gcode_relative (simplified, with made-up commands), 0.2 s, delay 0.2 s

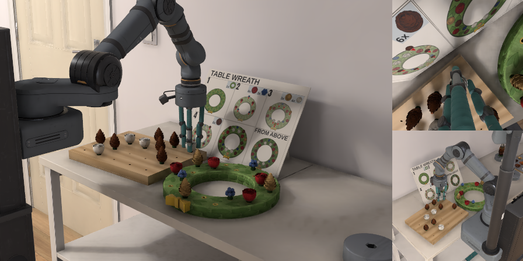R 578 -41 54, 0 0 -100, 14 -99 0, 38. Camera -645 -1271 649, 68 67 -30, 70 -71 1

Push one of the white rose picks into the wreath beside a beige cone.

G91 G1 X0.0 Y0.0 Z0.0 A0.0 B0.0 C0.0 S29.8
